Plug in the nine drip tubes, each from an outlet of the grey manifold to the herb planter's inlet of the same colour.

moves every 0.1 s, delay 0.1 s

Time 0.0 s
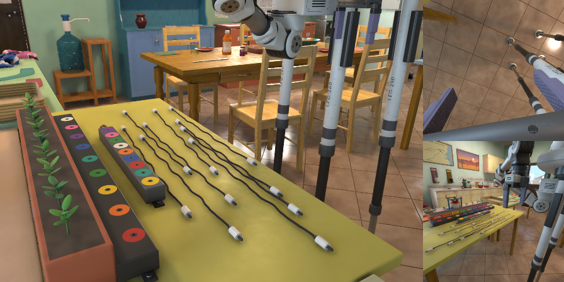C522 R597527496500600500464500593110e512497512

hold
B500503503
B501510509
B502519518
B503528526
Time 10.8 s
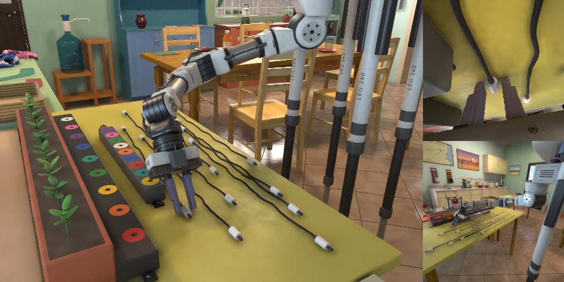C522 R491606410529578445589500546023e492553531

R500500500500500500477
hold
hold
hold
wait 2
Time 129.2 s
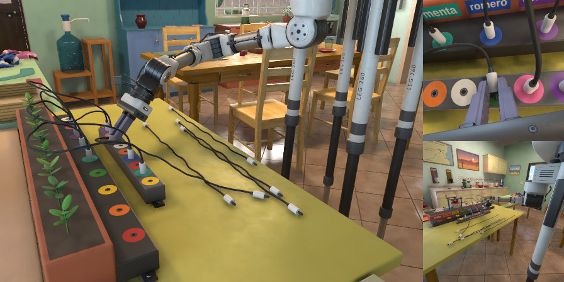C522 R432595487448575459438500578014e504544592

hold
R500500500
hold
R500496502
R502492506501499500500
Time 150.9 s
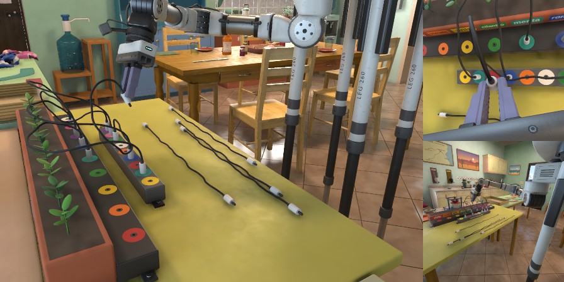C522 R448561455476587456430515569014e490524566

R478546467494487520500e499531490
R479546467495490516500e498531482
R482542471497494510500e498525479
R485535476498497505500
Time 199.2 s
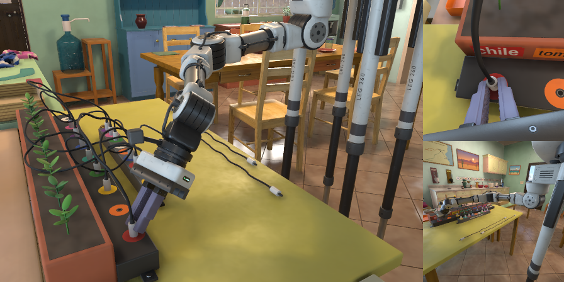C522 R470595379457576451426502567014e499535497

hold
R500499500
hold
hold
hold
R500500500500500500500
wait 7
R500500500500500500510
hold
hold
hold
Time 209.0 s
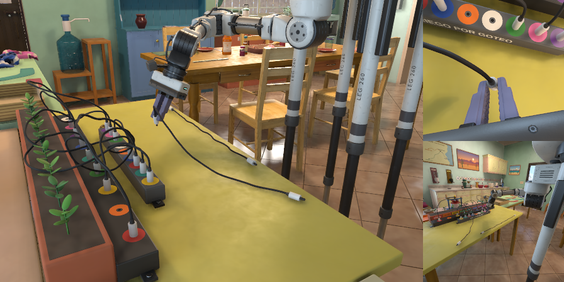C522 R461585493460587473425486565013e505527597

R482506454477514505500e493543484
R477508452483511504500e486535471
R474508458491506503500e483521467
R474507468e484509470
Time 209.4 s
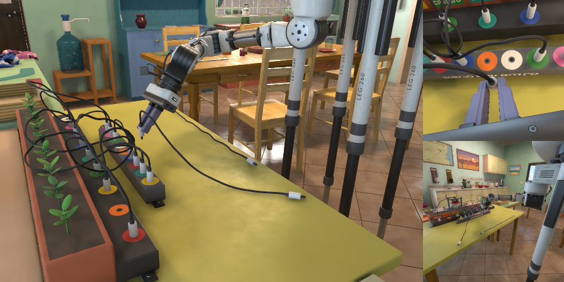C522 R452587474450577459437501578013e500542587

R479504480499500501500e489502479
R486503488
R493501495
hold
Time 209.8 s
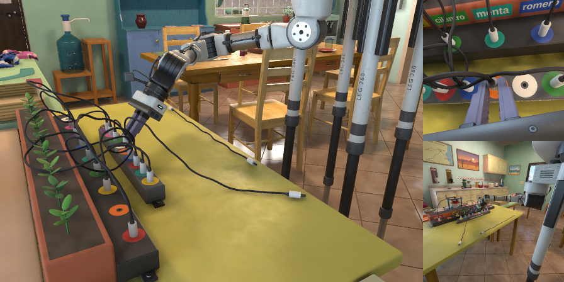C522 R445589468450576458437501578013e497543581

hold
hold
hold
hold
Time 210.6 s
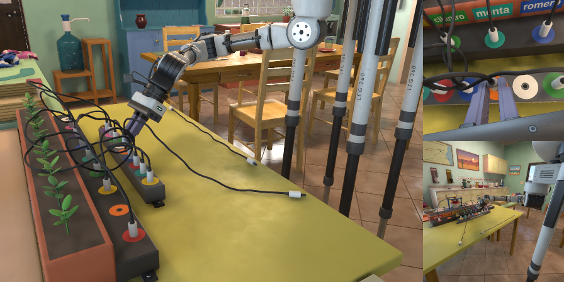C522 R445590468450576459437501578013e497543580

R500504500
R500507500
R500509500
R500511500
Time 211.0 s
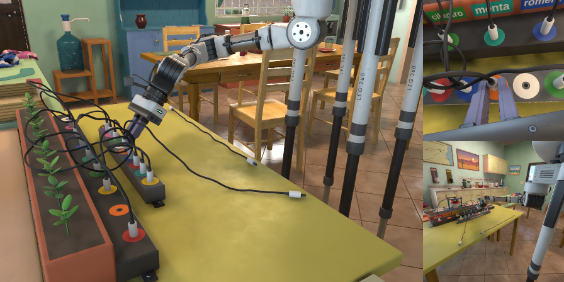C522 R445592468449575458437501578013e498545580

R500515500
R500519500
R499520500
R499523500
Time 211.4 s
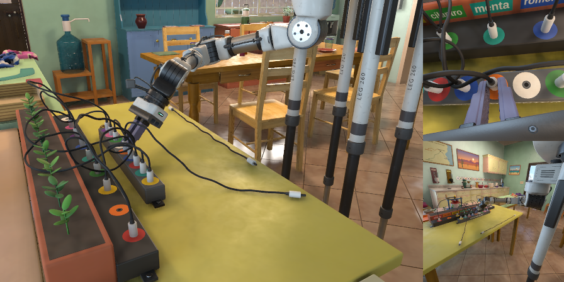C522 R445593468447573457437501578013e499547581

R499524500
hold
hold
R500518500
R500508500e496493496
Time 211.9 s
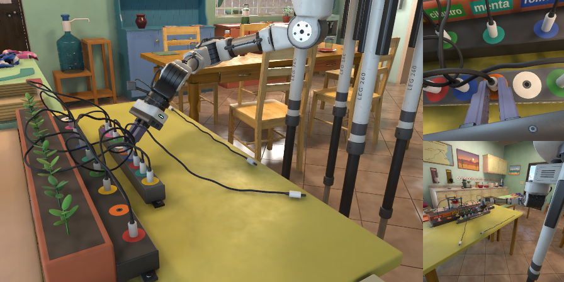C522 R445594468447573456437501578013e499548581

R500499500e494487495
R500497500e496491497
hold
hold
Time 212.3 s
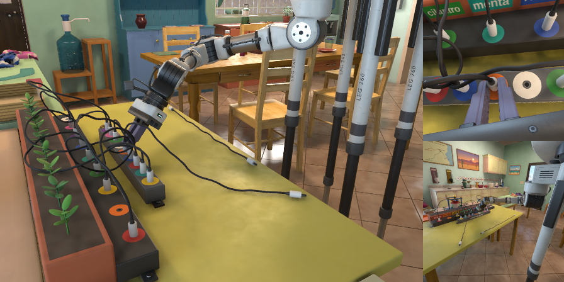C522 R445594468450576459437501578013e498546580

hold
hold
hold
hold
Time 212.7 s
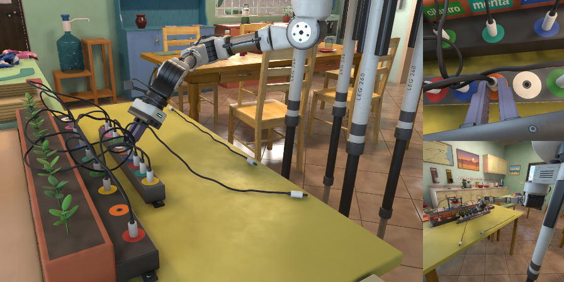C522 R445594468450576459437501578013e498545580

R500499500
hold
hold
hold
R500500500
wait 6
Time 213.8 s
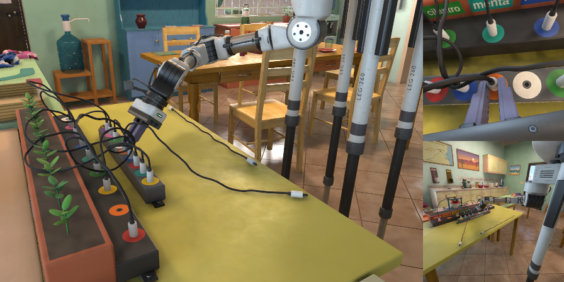C522 R445594468450576459437501578013e498546580

hold
hold
R500500500500500500510
hold
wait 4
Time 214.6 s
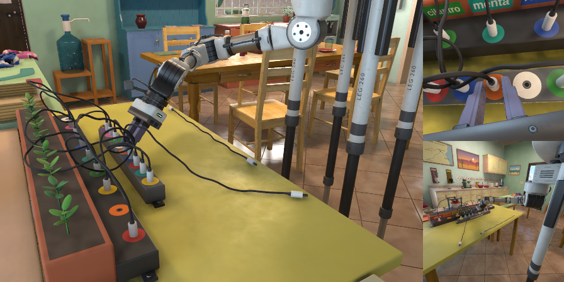C522 R445594468450576459437501578023e498546580

R502498502
R508492506
R517484510500501499500
R532474513501502496500e505487516
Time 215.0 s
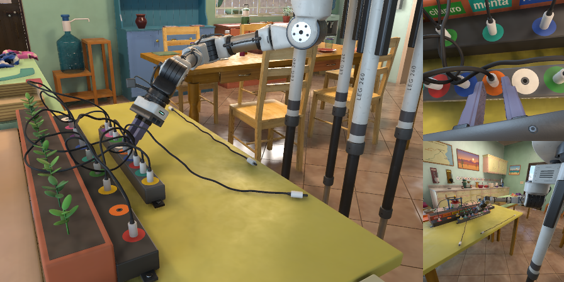C522 R449591470450576459438501578023e499544583

R544471510502504491500e501482510
R551477500503508483500e492481492
R553486489504511476500e485486476
R551493482505513472500e482493463
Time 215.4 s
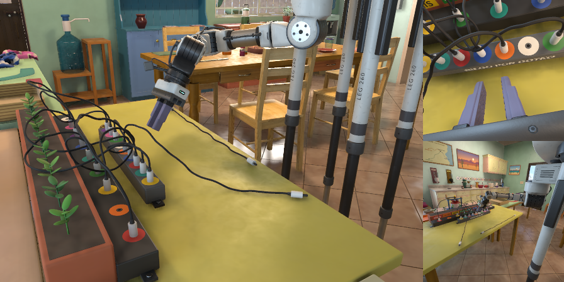C522 R469581471464587467448511584023e497538581

R549497478506513470500e482498457
R547501476506514469500e485503457
R546503475505514470500e489508458
R545504474505514470500e493513461
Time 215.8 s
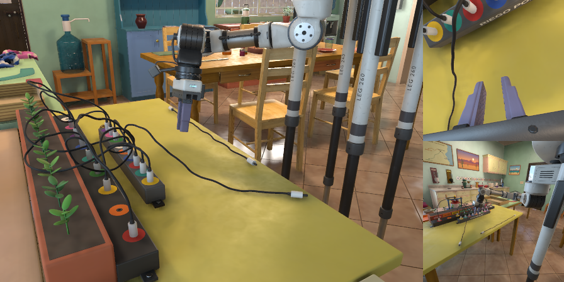C522 R489581462500598479473520594023e490539564

R544505474505513470500
R543506474505513470500
R543508474505514471500
R543509474505514471500e505527475
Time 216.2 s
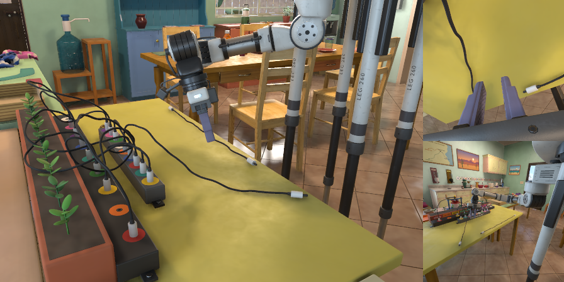C522 R508584451538591483501518598023e490548550

R544509473505514471500e508529478
R545510472505513471500e511532480
R545512471504512474500e513533481
R543513472503509482500
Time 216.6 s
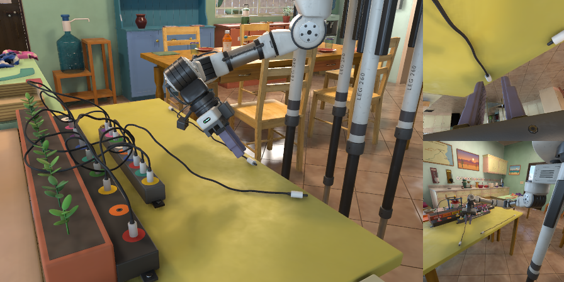C522 R527588440568570479525504597023e494561541

R537511476501505490500
R527508483500502495500
R516505491
R506502496
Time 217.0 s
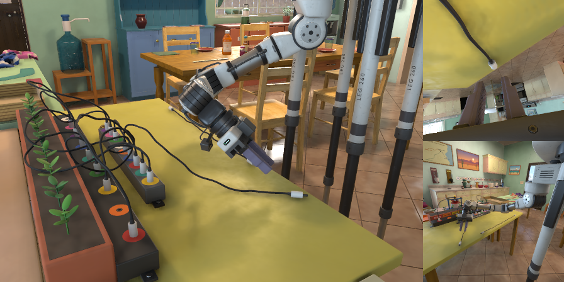C522 R539591432574563477530500596023e498567535

hold
hold
R506504498500499500500
R515510496500498500500
R524517493500495500500
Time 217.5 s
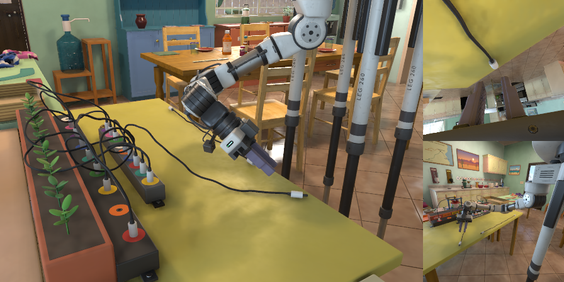C522 R541593431574563478529500596023e498568534

R527522492500493500500e506506483
R524523493500495500500
R518520495500498501500
R511514497
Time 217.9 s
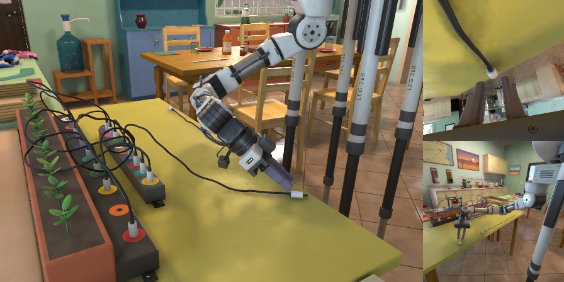C522 R551602428575563484522500598023e501571528

R506509498
hold
hold
hold
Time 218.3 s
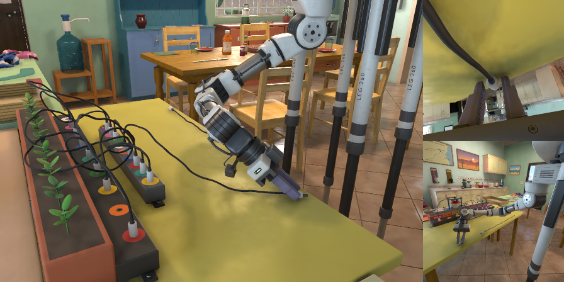C522 R554605428575564484521500598023e502573528

R500500500500500500477
hold
hold
hold
hold
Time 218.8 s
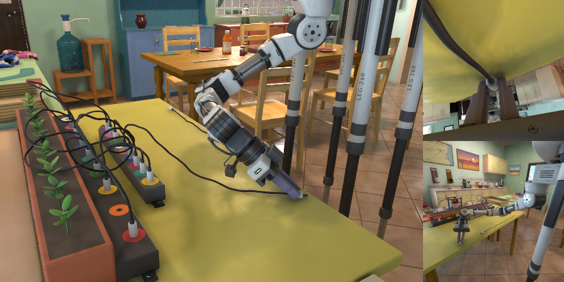C522 R554605428575564484521500598014e502573528

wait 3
R497492501
R492482502
R482467502500499501500
R473455501499498503500e484471498
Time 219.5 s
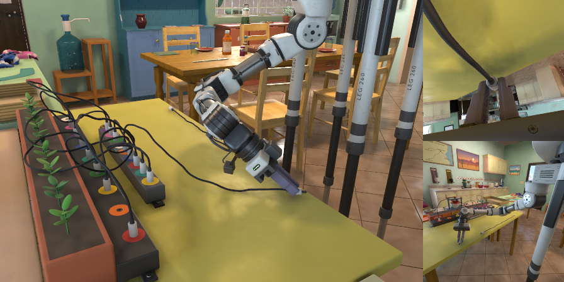C522 R552600428575564484521500598014e500569528

R466451500499497509500e481460494
R463452498498495515500e482454490
R461456495497493520500e484448486
R460460493496491524500
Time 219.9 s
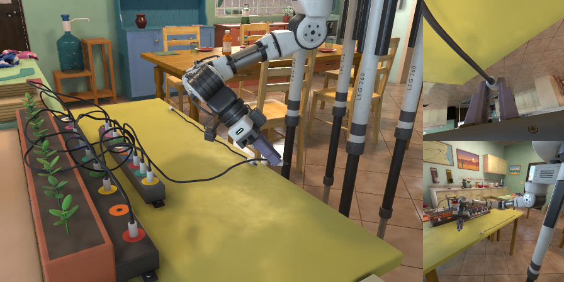C522 R537580428565575486515505599014e492550524

R459463492496491525500
R458465491496491526500
R456469490496491526500
R454471489496491526500e499456491
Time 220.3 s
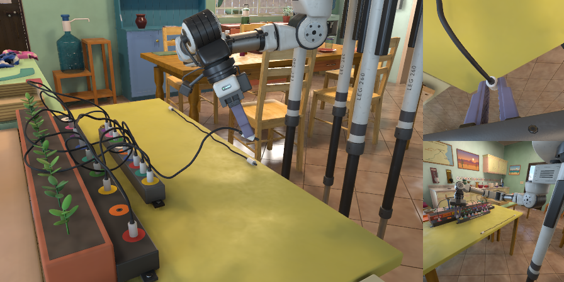C522 R519564424535593487498514599014e490530518

R453475488496491526500e502460493
R451479487496492526500e502467494
R450488485496492526500e503476495
R450496482496491526500e503480495
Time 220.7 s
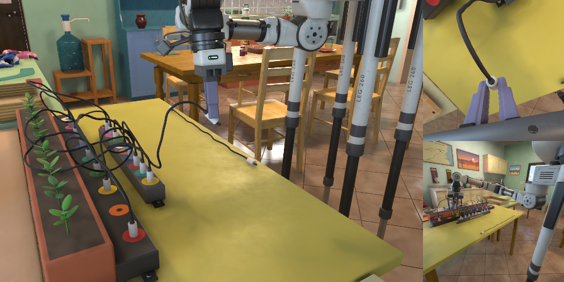C522 R498554418500599484480516597014e491515516

R453513481496491526500
R456524480496491526500
R461536481496491526500
R465542481495491525500e499514498
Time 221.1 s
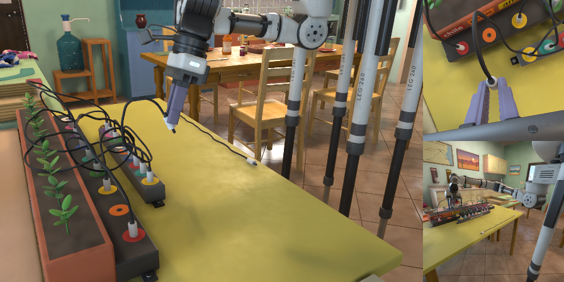C522 R479560410467591476462510592014e492516514

R467546481496492522500
R468545481497494517500
R472541483498496510500
R477534486498498505500e504520488
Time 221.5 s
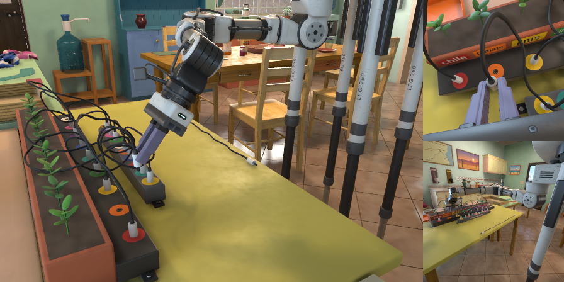C522 R465578402445577468451502587014e492524511

R484525491499499502500e504512490
R492517494
R497509498
hold
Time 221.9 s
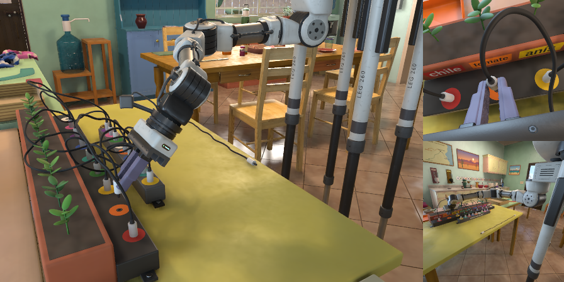C522 R459587398443575466449501586014e494528508

hold
R500500500
hold
R500501500
R500504500
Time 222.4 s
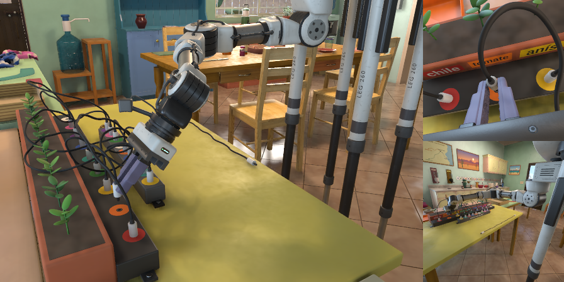C522 R459587398443575466449501586014e494528508

R500508500
R500510500
R500510499
R500509499
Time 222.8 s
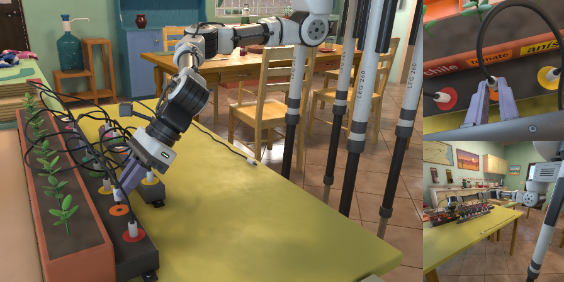C522 R459590398443575466450501586014e494530508

R501508500
R500509500
R500511500
R500516500
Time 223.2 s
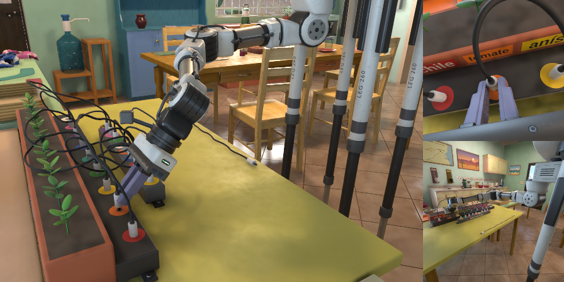C522 R459593398443575466450501586014e494532507

R500521500
R500522500
R499525500
R499527500
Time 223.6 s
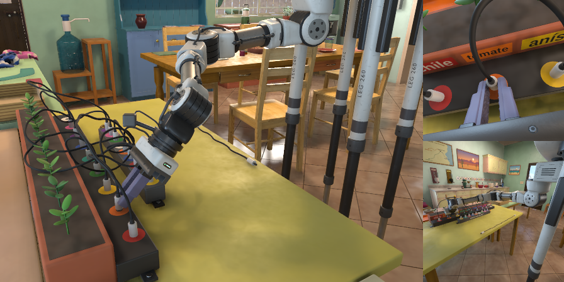C522 R459594398441573464450501586014e495534508

R499525500
hold
R500521500
R500510500
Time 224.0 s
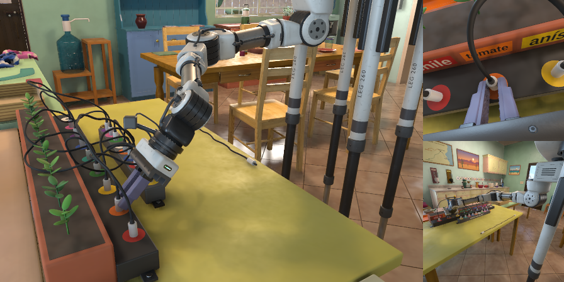C522 R459595398441573464449501586014e495535508

R500500500e499495500
R500497500e499494498
Re500496499
hold
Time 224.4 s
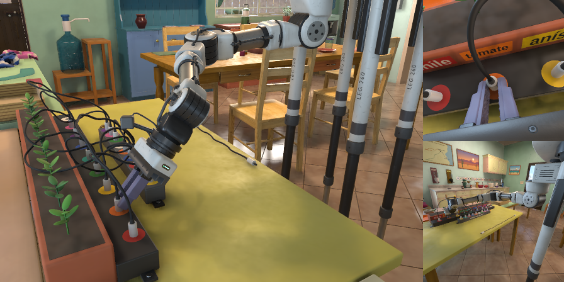C522 R459595398443575466449501586014e494533507

hold
R500499500
hold
hold
hold
R500500500
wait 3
R500500500500500500510
R500500500500500500509
hold
hold
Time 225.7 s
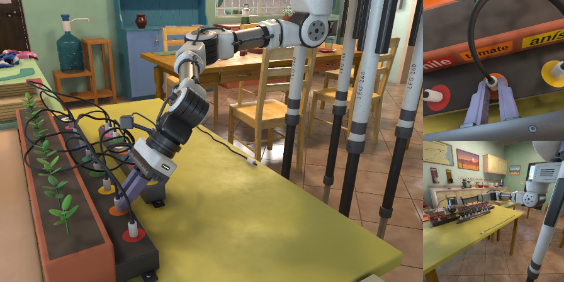C522 R459595398443575466449501586014e494533507

hold
hold
hold
R502498501
R504495503
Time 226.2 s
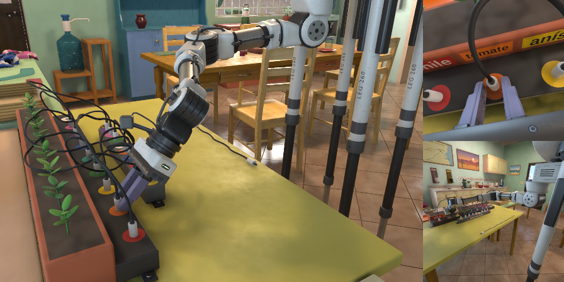C522 R459595398443575466449501586023e494533507

R508489505
R513483507
R517478509500501499500
R518476510499501498500e495486510
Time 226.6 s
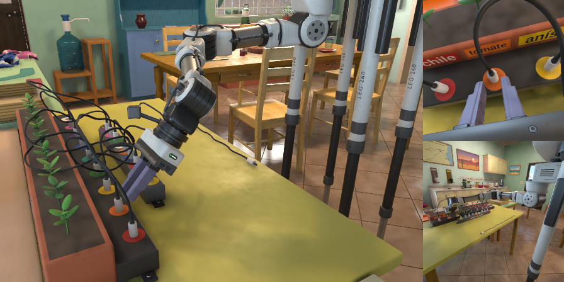C522 R464588401444575466450501587023e493530511

R519476510499503496500e496486509
R518476511499505494500e497489508
R519478513498507490500e496491510
R520481516496509487500e496495512
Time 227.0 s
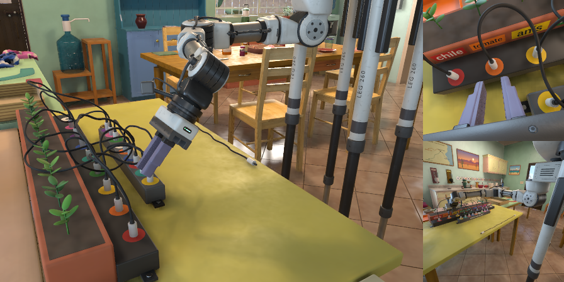C522 R472578406448579468456508590023e491525515

R522487521495512483500e495502518
R523492526495514480500e495506521
R523501530495515479500e495515525
R522502531494515478500e495515530
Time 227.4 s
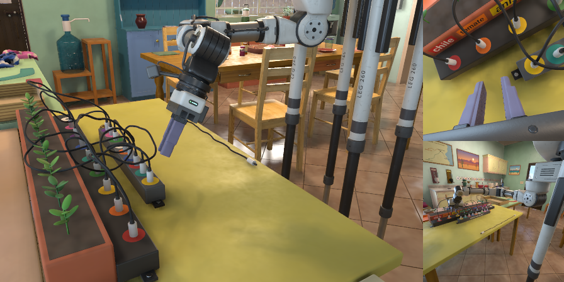C522 R481574417465589470478524595023e489528524

R523506532494516477500
R523505533494516477500
R524507535494517476500
R525508537493518474500e505533542
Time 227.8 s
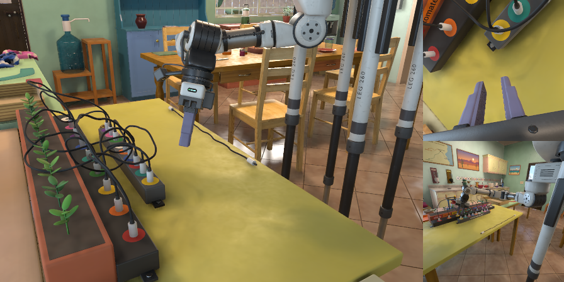C522 R491576431489594467511534593023e488538539

R525509537493518474500e509536545
R525510538493518474500e515540547
R525511538493518474500e521543548
R525511538493519473500e528544548
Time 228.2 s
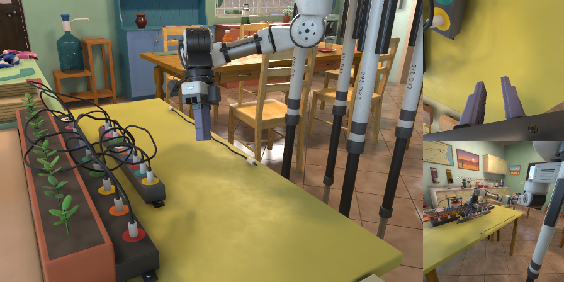C522 R501579447514589457547532582023e494554559

R525512537493519473500e536546548
R525512537493518474500e544547547
R527514539493517474500e554548546
R528515542494517475500
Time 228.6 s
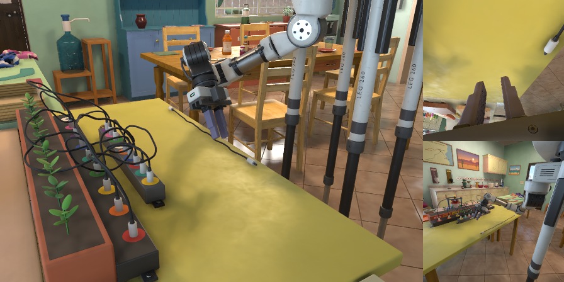C522 R512584463532575442577515562023e512574579

R528515542495514480500
R527515540497509486500
R522513532499504492500
R515509521500501497500
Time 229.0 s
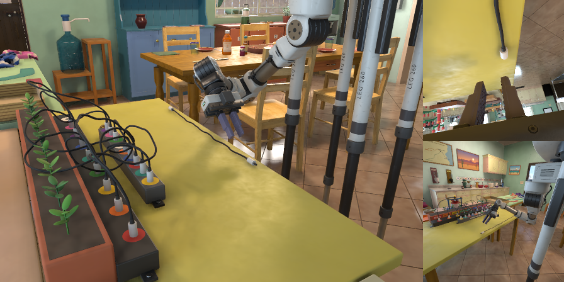C522 R523590479538563433587500549023e538587594

R508506512
hold
hold
R500501500
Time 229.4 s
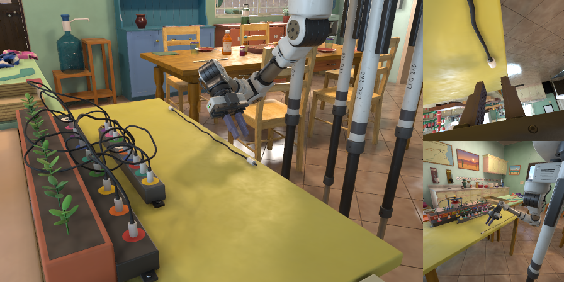C522 R525591482538563433587500549023e542587596

hold
R502503497
R505507491
R508514484
